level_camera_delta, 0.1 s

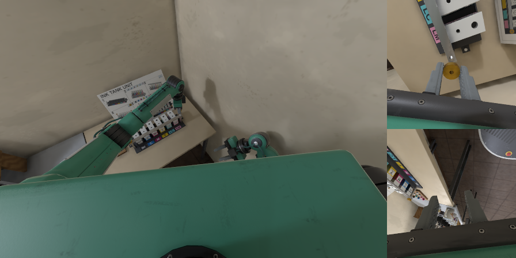R 131 642 211, -67 74 -3, 48 41 -77, 44. L -92 669 517, 0 100 0, -7 0 100, 27. Base. Head -6 61. Camera 827, 0 87 49, 100 0 0

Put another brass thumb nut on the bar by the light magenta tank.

R500500500500500500500 L501500500500500500473 B500500500 E500500
